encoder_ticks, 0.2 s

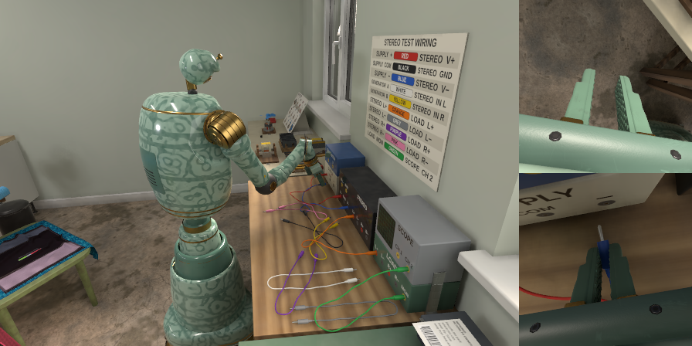R joints 34 -3 -9 84 22 -112 75, 581 -216 49, 34 -21 -91, -52 -85 0, 10. L joints -5 70 13 109 91 -87 40, 445 502 160, 39 1 -92, 1 -100 -1, 23. Torso joints 315. Base. Camera -428 -1106 707, 53 74 -41, 79 -60 -7
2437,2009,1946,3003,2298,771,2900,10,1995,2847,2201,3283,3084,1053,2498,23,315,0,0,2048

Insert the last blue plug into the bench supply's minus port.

2444,2007,1948,2977,2279,789,2925,0,1995,2847,2201,3283,3084,1053,2498,23,315,0,0,2048
